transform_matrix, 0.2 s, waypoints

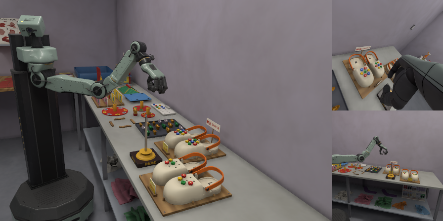R 742 374 302, 0 0 -100, 99 12 0, 13, tips 22 34 129, 23 79 131, 8 53 89, -13 49 80. Base. Camera 1764 -480 667, -70 64 -33, 66 75 4
matrix: -0.122 0.993 -0.002 0.742 0.993 0.122 0.002 0.374 0.002 -0.001 -1.000 0.302; gripper: 0.013; thumb: 0.022 0.034 0.129; index: 0.023 0.079 0.131; middle: 0.008 0.053 0.089; ring: -0.013 0.049 0.080
base: 0.000 0.000 0.000

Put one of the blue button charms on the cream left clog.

matrix: -0.122 0.993 -0.003 0.741 0.993 0.122 0.002 0.375 0.002 -0.003 -1.000 0.302; gripper: 0.014; index: 0.023 0.080 0.130
base: 0.000 0.000 0.202
